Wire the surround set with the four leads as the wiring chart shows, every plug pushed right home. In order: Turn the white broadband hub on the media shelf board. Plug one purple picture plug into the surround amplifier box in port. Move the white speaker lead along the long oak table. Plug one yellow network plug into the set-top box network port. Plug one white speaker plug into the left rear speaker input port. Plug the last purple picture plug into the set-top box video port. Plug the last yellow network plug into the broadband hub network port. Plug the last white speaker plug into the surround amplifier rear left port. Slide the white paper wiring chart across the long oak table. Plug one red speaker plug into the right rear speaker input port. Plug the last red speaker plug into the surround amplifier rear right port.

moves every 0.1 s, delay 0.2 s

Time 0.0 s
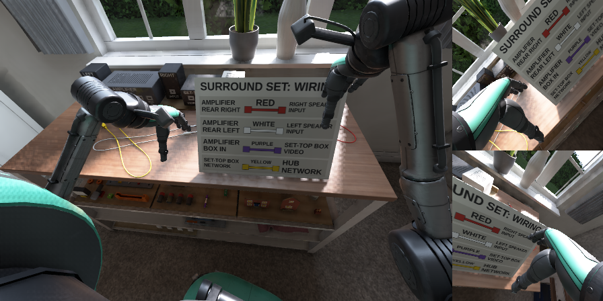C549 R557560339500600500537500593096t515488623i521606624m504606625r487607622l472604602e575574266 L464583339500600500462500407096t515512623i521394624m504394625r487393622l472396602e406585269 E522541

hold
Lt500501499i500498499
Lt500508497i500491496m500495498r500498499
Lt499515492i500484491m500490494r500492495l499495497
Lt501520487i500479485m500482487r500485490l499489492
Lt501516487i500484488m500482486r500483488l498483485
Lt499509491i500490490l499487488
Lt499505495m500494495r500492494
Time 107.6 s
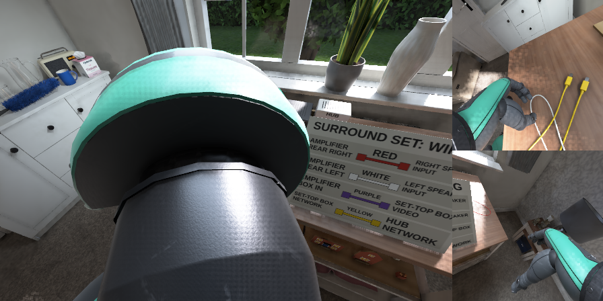C546 R629562246500600500599500517096t515488623i521606624m504606625r487607622l472604602e561578209 L455625391509599507599491491029t515475624i523431625m506431625r490459566l479461559e434568309 E580546

L491500496500500504500e502506493
L497500499
hold
hold
hold
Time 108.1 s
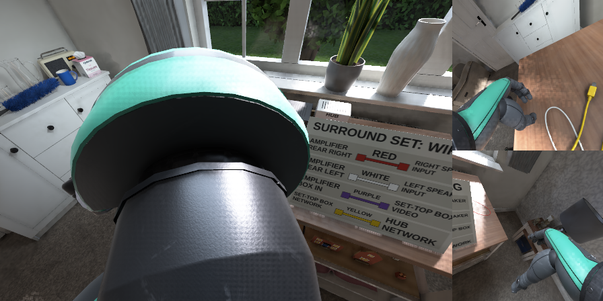C546 R629562246500600501599500517096t515488623i521606624m504606625r487607622l472604602e561578209 L448624388501600507600500490029t515475624i523431625m506431625r490459566l479461559e434571306 E580546

hold
hold
L501500499
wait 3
L501506504i500501500m500501500
L502513509t500498500i500502500m500502500
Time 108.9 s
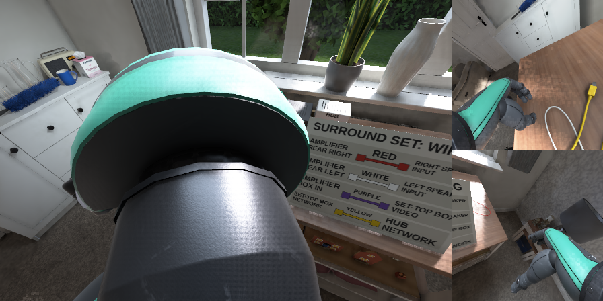C546 R629562246500600500599500517096t515488623i521606624m504606625r487607622l472604602e561578209 L448624388501600507600500490029t515475624i523431625m506431625r490459566l479461559e434571306 E580546

L503519514t501496499i500501500m500502499r500500499
L503523517t501490498i500503500m500504499r500500497l500500498
L503523514t500499500i501500500m500501500r500501500l501500500
L502521510t500494499i500503499m500503499r500500499l501500499
L500517505t499504501i500500501m500499500r500500501l500500501
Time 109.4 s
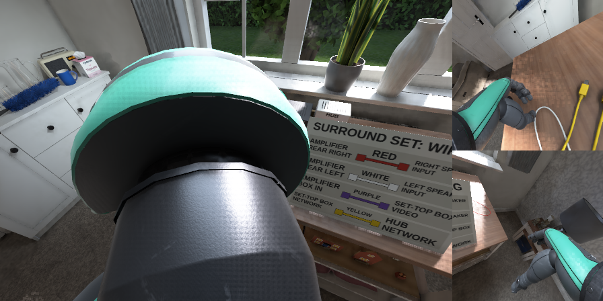C546 R629562246500600500599500517096t515488623i521606624m504606625r487607622l472604602e561578209 L450633394501600507600500490020t516469623i523433625m506434625r490459565l478461558e438573310 E580546

L500513502i500500501m500499501
L500510500
L500507500e500500502
L500504500
hold
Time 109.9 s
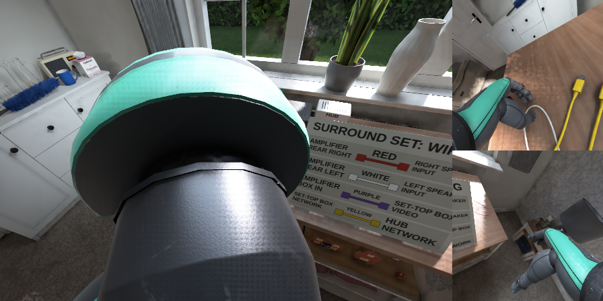C546 R629562246500600501599500517096t515488623i521606624m504606625r487607622l472604602e561578209 L450641396501600507600500490024t515472624i524434626m506433625r490460566l478461559e441576313 E580546

L500500499
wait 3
L500501500
L500503500
hold
hold
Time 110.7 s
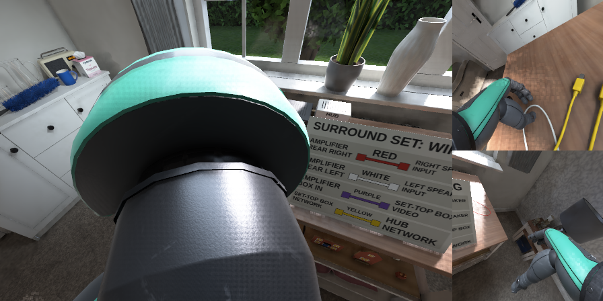C546 R629562246500600501599500517096t515488623i521606624m504606625r487607622l472604602e561578209 L450642396500600507600500490024t515472624i524434626m506434625r490460566l478461559e441576313 E580546

hold
L500501500
Lt501497500i500504499m500502500
Lt500495500i500507499m500504500
Li500506500
Lt500496500i500504500m500504500
Lt500496500i500504500m500504500
Lt500496500i500505500m500504500
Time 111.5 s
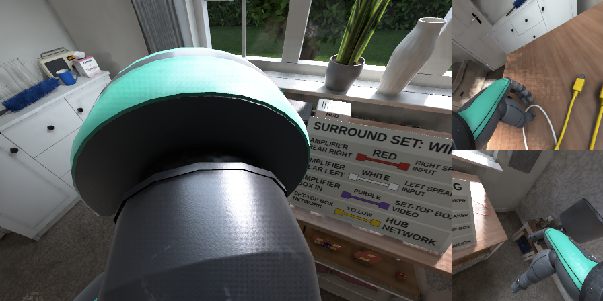C546 R629562246500600501599500517096t515488623i521606624m504606625r487607622l472604602e561578209 L450642396500600507600500490015t515469624i524440625m506437625r490460566l478461559e441576313 E580546

Lt500496500i500505500m500504501
Lt500495500i500505500m500504501
L500501500t500495500i500505500m500504500
L500501500t500495500m500505500
L495501501t500495500i500505499m500505500
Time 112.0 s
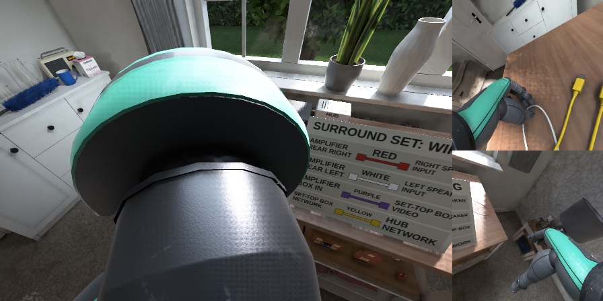C546 R629562246500600501599500517096t515488623i521606624m504606625r487607622l472604602e561578210 L450641396501600507600500490003t515463624i524446626m506443625r490460566l478461559e441576313 E580546

L488501501t500495500i500505499m500505500
L479500502t500494500m500504501
L472500503t500493499m500505500
L469501504t501491497i498504499m500502499
L469501504t502483495i497506498m499506497r500500497l501500498
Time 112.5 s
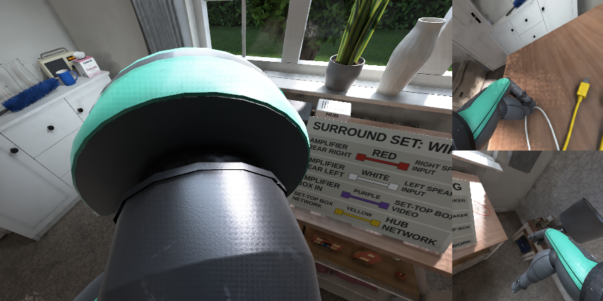C546 R629562246500600501599500517096t515488623i521606624m504606625r487607622l472604602e561578210 L444641397501600507600500490000t515460626i525453625m506450626r490460566l478461559e439574312 E580546

L469500504t502479493i497507497m499508496e494492499
L470500504r500500497l501500497e494491500
L471500504r500500497e496494500
L472500503l500500498e499500499
L474500503t502486495i499502499m499504497r499500500l501500500e500501499
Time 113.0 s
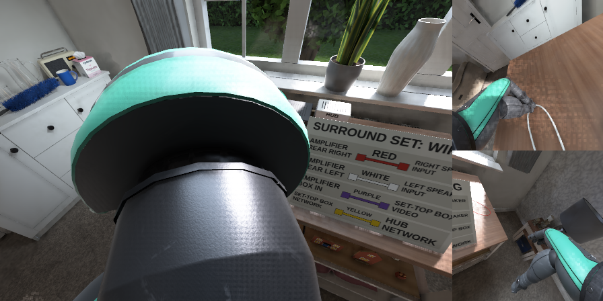C546 R629562246500600501599500517096t515488623i521606624m504606625r487607622l472604602e561578209 L430642399501600507600500490000t514458626i524454624m507452626r490460563l479461557e437572311 E580546

L479500503t501492497i499500500m499502498r500500502l500500502
L487500502t501503499i501492502m500494500r500501503l500501503
L495499501t501510499i500489501m500487500r500500502l500500502
Lt502512498i501486501m500486499r500500502l500500502
Lt501509499i500487499m500492500r500500502
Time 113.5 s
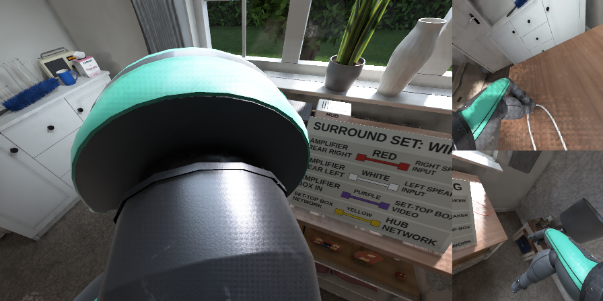C546 R629562246500600500599500517096t515488623i521606624m504606625r487607622l472604602e561578209 L418642400501600507600499490000t514458625i523452625m506450625r490460563l479461557e436571311 E580546

Lt500503500i500493499m500498500r500500502
Lt500502501i500496500m500499501
Lt500505500i500495500m500496500
Lt500504500
Li500497500m500497500
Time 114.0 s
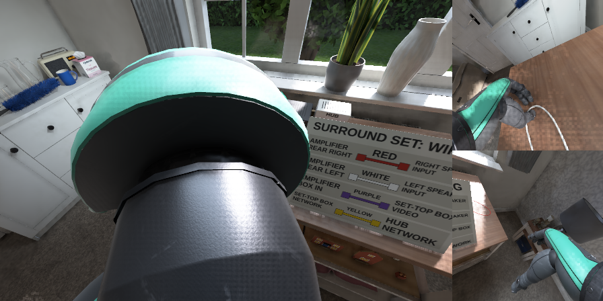C546 R629562246500600500599500517096t515488623i521606624m504606625r487607622l472604602e561578209 L418642400501600507600500490017t515469624i524437625m506437625r490460566l479461559e436571311 E580546

L501498500t500502500i500498500m500498500
L506490499e501503496
L511480498t500499500i500501500m500501500e502506493
L516471498t500495499i500501500m500503499r500500499e499502494
L519466498t500499500m500502500r500499500
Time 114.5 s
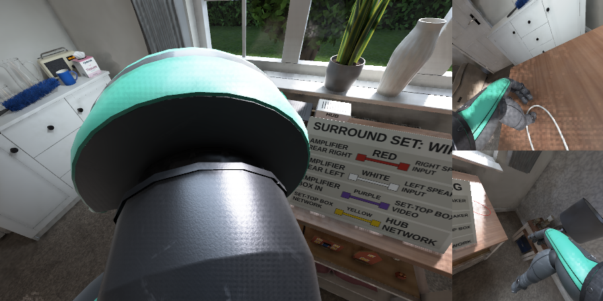C546 R629562246500600500599500517096t515488623i521606624m504606625r487607622l472604602e561578209 L420639400501600507600500490027t515474624i524432625m506432625r490460566l479461559e437572310 E580546

L517470497t500499500
L512477498t500496500i500502500m500502500r500500499l500500499e500501499
L506488499t500501500i500499500m499500500r499500500l500500501e502503500
Lt500496499i500502500m500502499r500500499l500500499e502502501
Lt500502500i500501500m500499500r500500501l500500501
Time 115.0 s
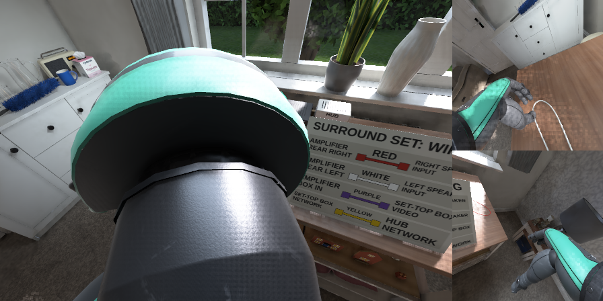C546 R629562246500600500599500517096t515488623i521606624m504606625r487607622l472604602e561578209 L427625399501600507600500490021t515471624i524434625m506435625r490460566l479461559e436571308 E580546

L500500500t500502501
L501500501
L505502503501498500500
L510505506502496501500
L517509510503492501500
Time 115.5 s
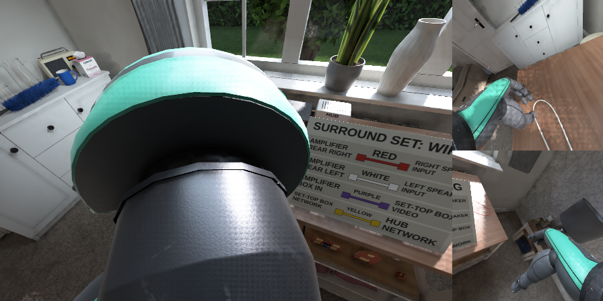C546 R629562246500600501599500517096t515488623i521606624m504606625r487607622l472604602e561578209 L428625399501600508600500491022t515472624i524435625m506435625r490460566l478461560e437572309 E580546

L524511515505489501500
L529509518506486501500
L532503520507485501500
L533495521507485501500
L533488520507485501500e524501530
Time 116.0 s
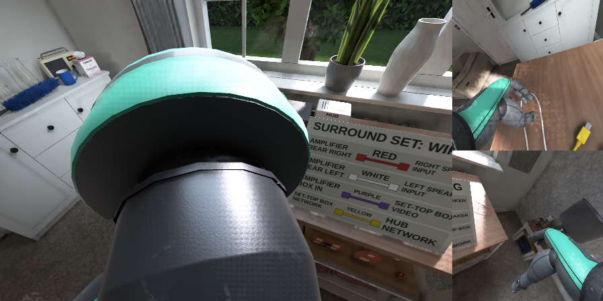C546 R629562246500600500599500517096t515488623i521606624m504606625r487607622l472604602e561578209 L439629406497599515600502509022t515472625i524435625m506435625r490460566l478461560e444577317 E580546

L532483517506485501500
L530482512506486502500
L523484506505489501500
L515487500503492500500
L511488499503494500500e500494506
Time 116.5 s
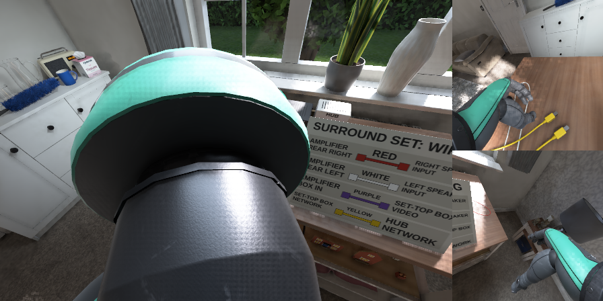C546 R629562246500600500599500517096t515488623i521606624m504606625r487607622l472604602e561578209 L456621415488596525593502537022t515472625i524435625m506435625r490460566l478461560e458579332 E580546

L510487500504495500500e479468514
L510489498502495500500e474457517
L509491495501495500500e485468514
L507493496501496500500e495485507
hold
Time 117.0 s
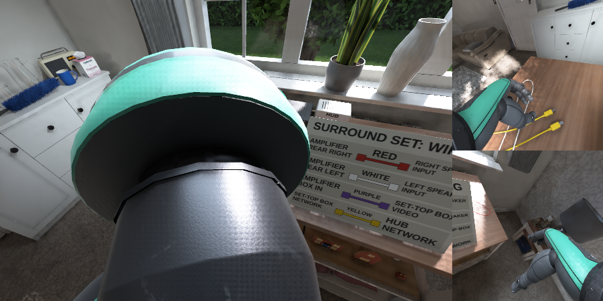C546 R629562246500600500599500517096t515488623i521606624m504606625r487607622l472604602e561578209 L461615415485595529589501546022t515472625i524435625m506435625r490460566l478461560e453568337 E580546

L501499499
hold
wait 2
L499504501
L499510502
L498518504
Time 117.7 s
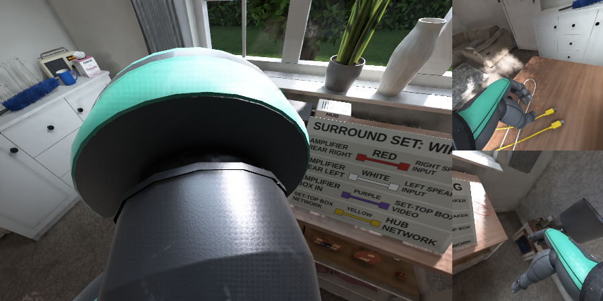C546 R629562246500600500599500517096t515488623i521606624m504606625r487607622l472604602e561578209 L462614414484594529588500548022t515472625i524435625m506435625r490460566l478461560e452565339 E580546

L497525507
L496528507
L497527506
L497520505
L498513503e504500503
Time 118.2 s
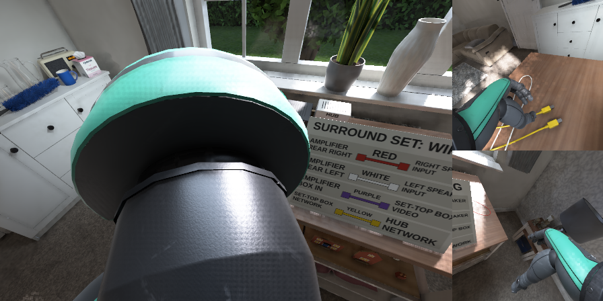C546 R629562246500600500599500517096t515488623i521606624m504606625r487607622l472604602e561578209 L461624416484594529588500548022t515472625i524435625m506435625r490460566l478461560e455567340 E580546

L499506501
hold
hold
L498503503499500501500
L496507506498500502500
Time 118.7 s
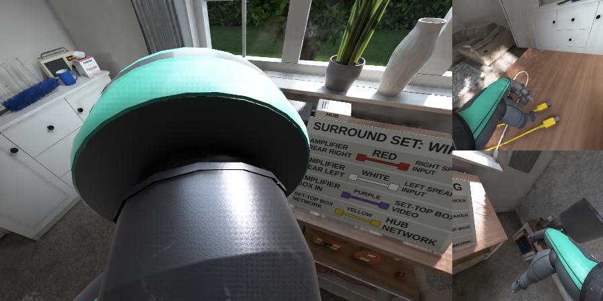C546 R629562246500600500599500517096t515488623i521606624m504606625r487607622l472604602e561578209 L460631418484594529588500548022t515472625i524435625m506435625r490460566l478461560e457568341 E580546

L494511510498500503500
L493513512498499504500
L494513509
L497511505499500502500
L498510501
